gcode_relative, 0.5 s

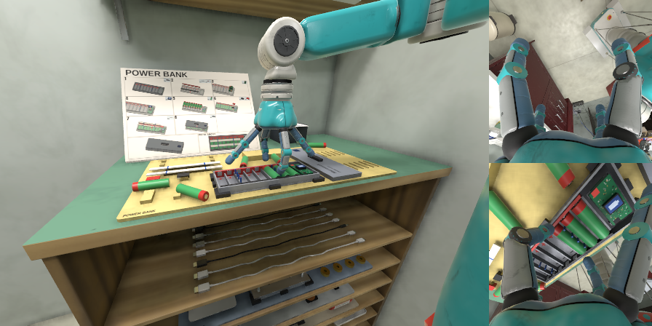R 370 -339 45, -1 0 -100, -90 43 1, 62, tips 0 -38 123, 96 0 109, 0 38 124, -96 0 108. L 387 290 431, 0 0 -100, 0 -100 0, 126, tips 0 73 123, 73 0 123, 0 -73 123, -73 0 123. Base. Head -41 21. Camera 148 -61 174, 70 -62 -35, -66 -75 0

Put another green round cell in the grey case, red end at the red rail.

T1 G91 G1 X12.6 Y-68.3 Z11.9 A-0.1 B-0.1 C-22.8 S70.9
T1 M100 (thumb) 0.0 -2.0 0.0
T1 M100 (middle) 0.0 2.3 0.0
